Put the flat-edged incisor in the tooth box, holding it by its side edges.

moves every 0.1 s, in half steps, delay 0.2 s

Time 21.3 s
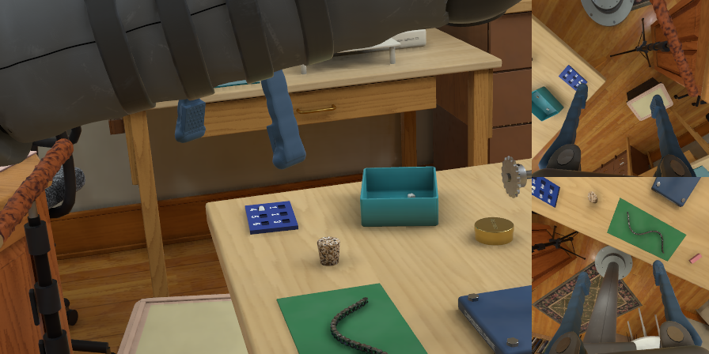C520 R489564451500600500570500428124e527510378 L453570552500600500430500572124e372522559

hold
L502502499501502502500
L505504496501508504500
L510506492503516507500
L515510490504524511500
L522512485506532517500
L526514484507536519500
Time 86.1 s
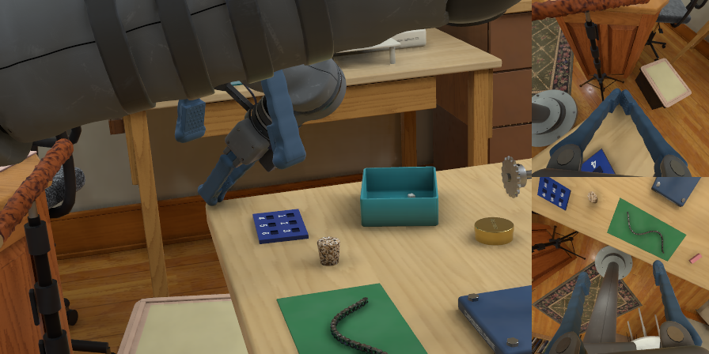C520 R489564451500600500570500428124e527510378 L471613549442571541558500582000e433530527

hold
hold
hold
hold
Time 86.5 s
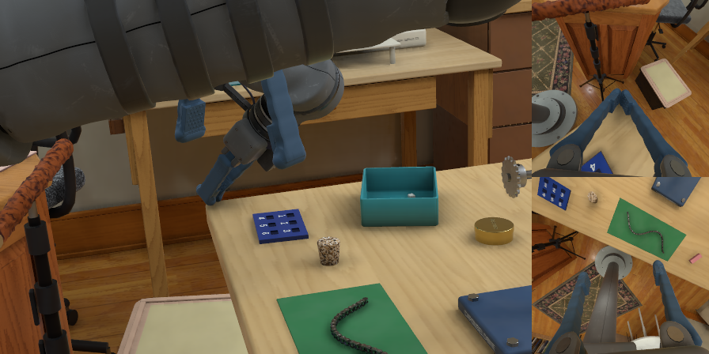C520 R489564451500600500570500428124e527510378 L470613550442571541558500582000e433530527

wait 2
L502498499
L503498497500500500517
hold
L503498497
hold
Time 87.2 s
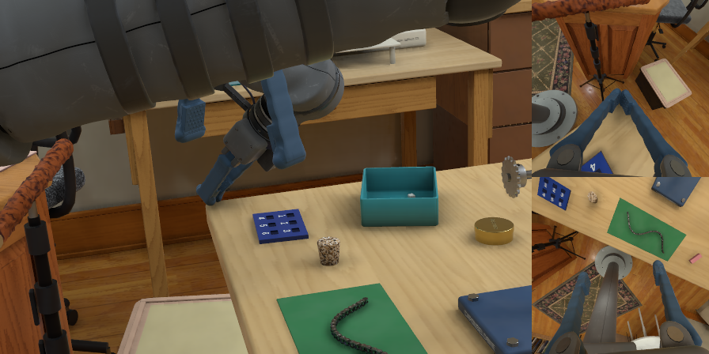C520 R489564451500600500570500428124e527510378 L471613549442571540558500582000e433530527

L502498499
hold
hold
hold
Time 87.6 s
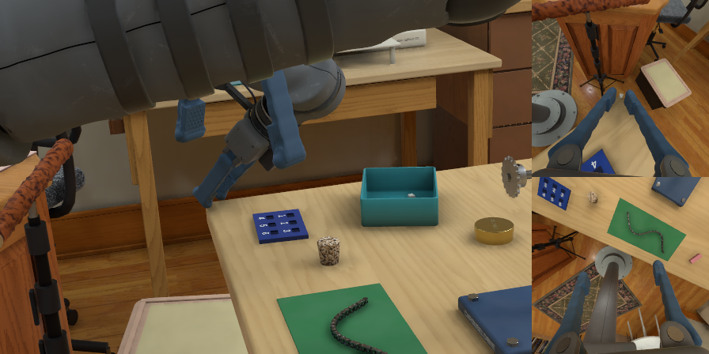C520 R489564451500600500570500428124e527510378 L471612549442571540558500582017e434530526

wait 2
L498500501
L497500503
L494500507
L492500507
L490500508
L490502508
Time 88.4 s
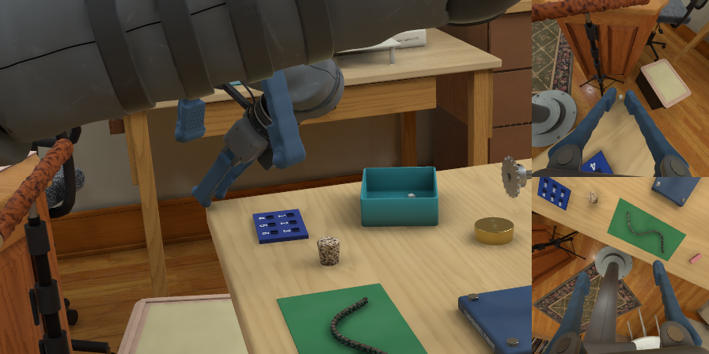C520 R489564451500600500570500428124e527510378 L470612550442571541558500582017e433530527

L490504508
L491506505
L493508505
L496508501
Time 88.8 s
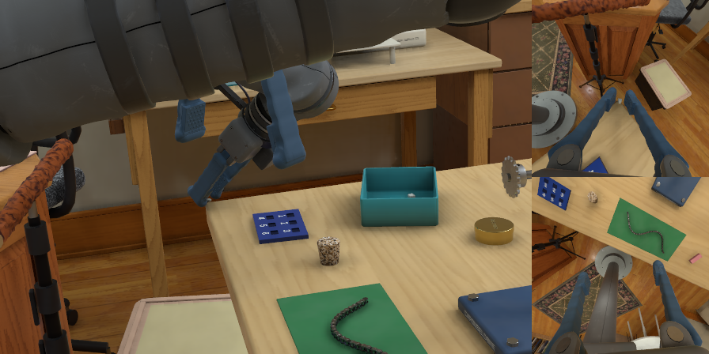C520 R489564451500600500570500428124e527510378 L469613551442571540558500582017e431529529

L498506501
L498504501
hold
hold
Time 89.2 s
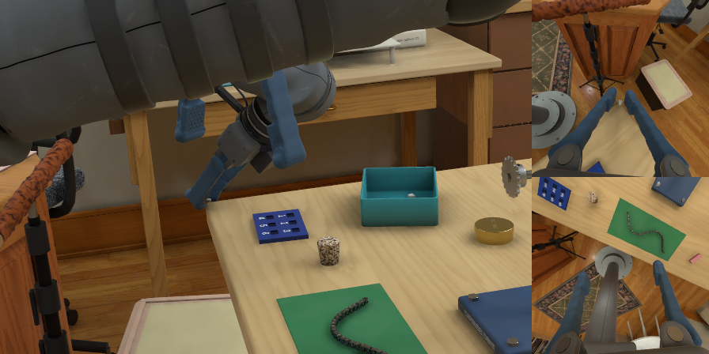C520 R489564451500600500570500428124e527510378 L468614552442571540558500582017e431530529

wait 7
L501500497
hold
L500498496
hold
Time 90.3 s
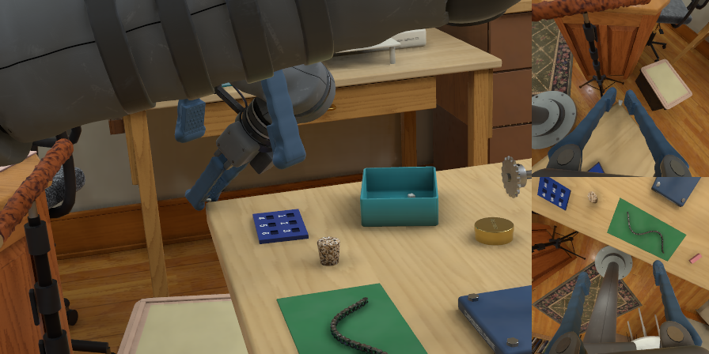C520 R489564451500600500570500428124e527510378 L468614551442571540558500582017e431530529

hold
L497500499
hold
L497500499
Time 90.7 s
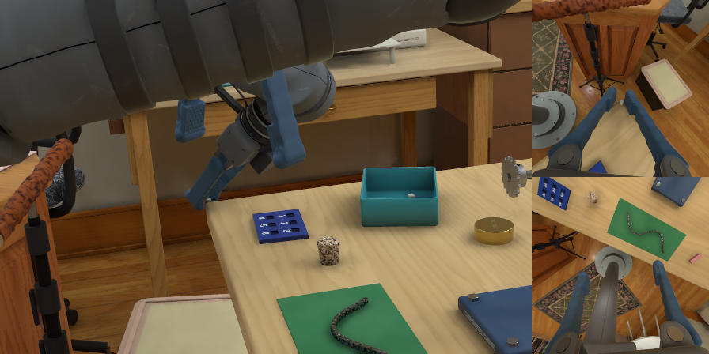C520 R489564451500600500570500428124e527510378 L468614551442571541558500582017e431530529

L497500499
hold
hold
hold
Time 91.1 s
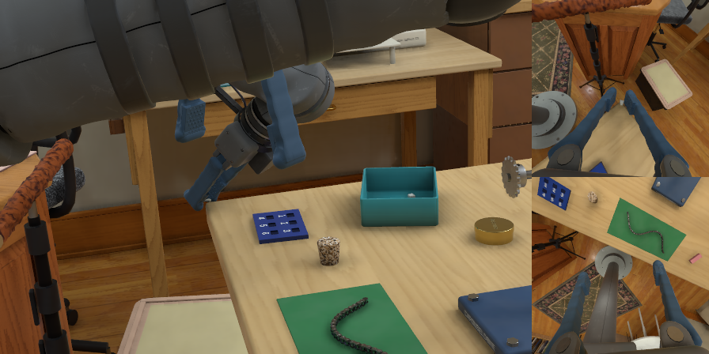C520 R489564451500600500570500428124e527510378 L467614551442571541558500582017e431530530

hold
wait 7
L498500501
hold
L497500499
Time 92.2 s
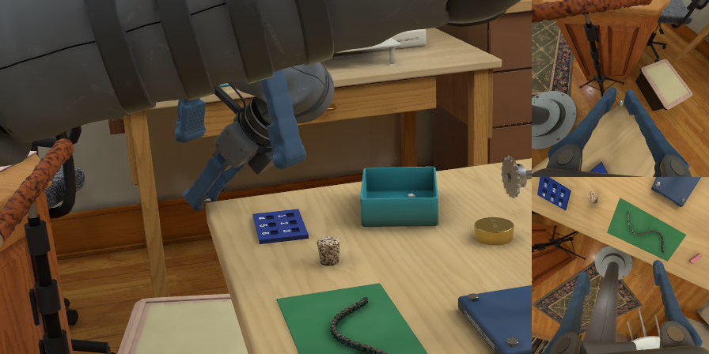C520 R489564451500600500570500428124e527510378 L467614551442571540558500582017e431530530

hold
hold
hold
hold
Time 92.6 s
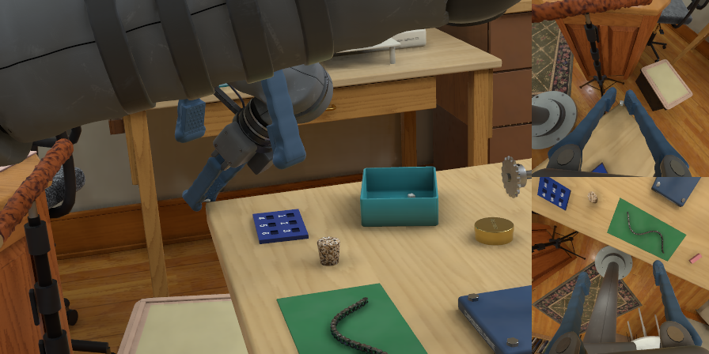C520 R489564451500600500570500428124e527510378 L467614551442571541558500582017e431529530

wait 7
L500502500
L501502502
hold
L501500504
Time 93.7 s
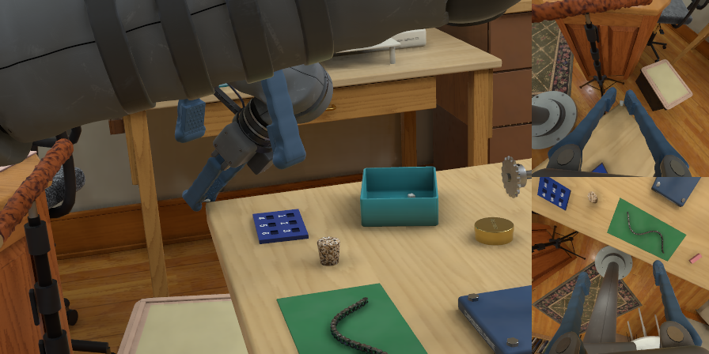C520 R489564451500600500570500428124e527510378 L467614551442571540558500582017e431530530

L502500506
L502502506
L502502506
hold
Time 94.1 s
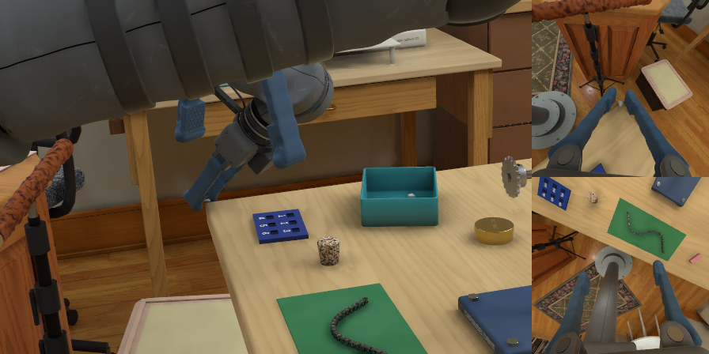C520 R489564451500600500570500428124e527510378 L467614552442571540558500582017e431530530

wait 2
L502500499500500500496
hold
L500500500
hold
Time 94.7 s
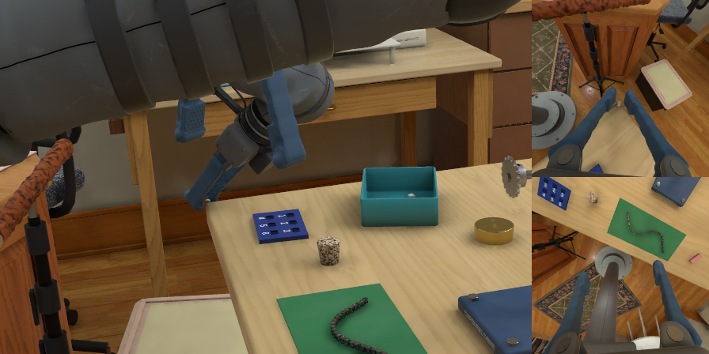C520 R489564451500600500570500428124e527510378 L468614552442571540557500582017e431530529

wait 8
L499500498
hold
hold
hold
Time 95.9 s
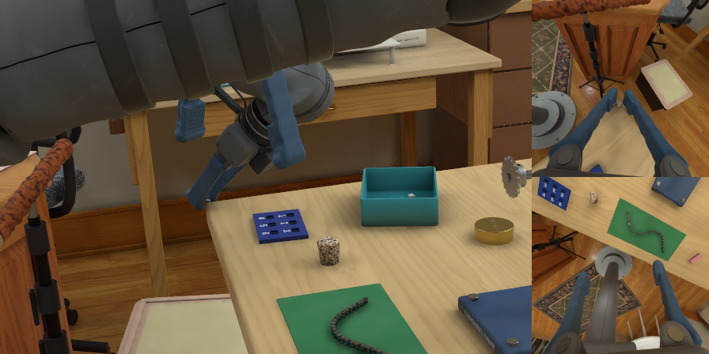C520 R489564451500600500570500428124e527510378 L467614552442571540558500582013e431530530

hold
hold
hold
L500500500500500500495
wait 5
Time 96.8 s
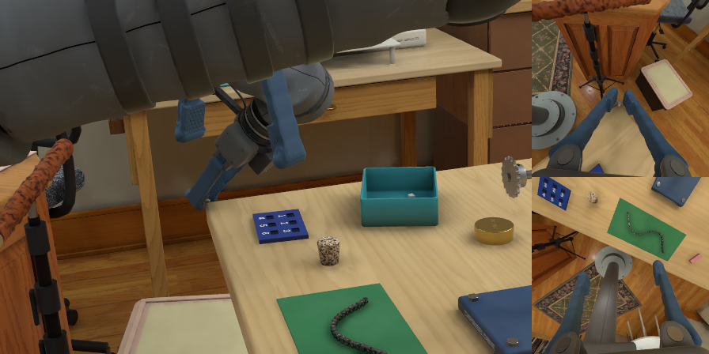C520 R489564451500600500570500428124e527510378 L467614552442571540558500582008e431530530

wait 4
L502498499
L502496499
L502492499
L500490500
L502488499
L503488497
